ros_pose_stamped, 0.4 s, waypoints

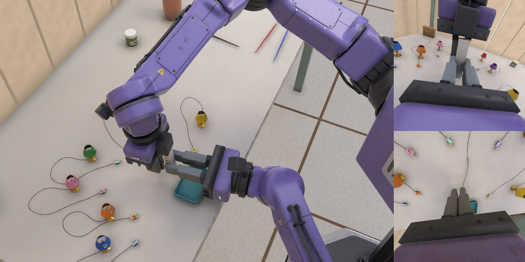R 519 -286 50, -9 -7 -99, -61 -78 11, 7. L 485 -262 72, 80 -60 -3, -59 -80 11, 19. Camera 590 196 774, -20 -58 -79, -94 33 -1
right_pose: {position: {x: 0.5192, y: -0.2861, z: 0.0501}, orientation: {x: 0.944, y: -0.326, z: -0.032, w: 0.047}}
right_gripper: {position: 0.0068}
left_pose: {position: {x: 0.4848, y: -0.2623, z: 0.0719}, orientation: {x: 0.692, y: -0.187, z: 0.649, w: 0.256}}
left_gripper: {position: 0.0191}

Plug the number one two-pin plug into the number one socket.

right_pose: {position: {x: 0.5144, y: -0.2920, z: 0.0516}, orientation: {x: 0.944, y: -0.326, z: -0.033, w: 0.049}}
right_gripper: {position: 0.0000}
left_pose: {position: {x: 0.4849, y: -0.2622, z: 0.0719}, orientation: {x: 0.692, y: -0.186, z: 0.649, w: 0.256}}
left_gripper: {position: 0.0000}
